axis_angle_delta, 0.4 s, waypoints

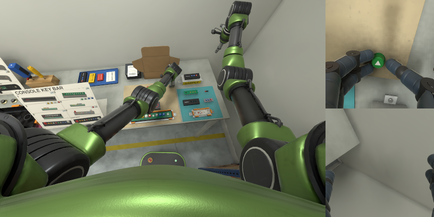R 859 -358 307, 70 -12 -71, 70 -12 71, 126, tips 0 -75 146, 12 74 147, -12 74 147. L 702 -51 19, -5 -1 -100, 99 16 -5, 16, tips 0 17 145, 12 -17 147, -12 -16 147. Camera 98 -1 835, 43 1 -90, 2 -100 0

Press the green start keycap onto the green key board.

right position: 0.0 0.0 0.0; thumb: 0.0 0.0 0.0; index: 0.0 0.0 0.0; middle: 0.0 0.0 0.0
left position: 0.1 0.0 -0.3; rotation: -0.54 -0.81 0.22 0.2; gripper: 0.0; thumb: 0.0 -0.6 0.0; index: 0.0 0.6 0.0; middle: 0.0 0.7 0.0
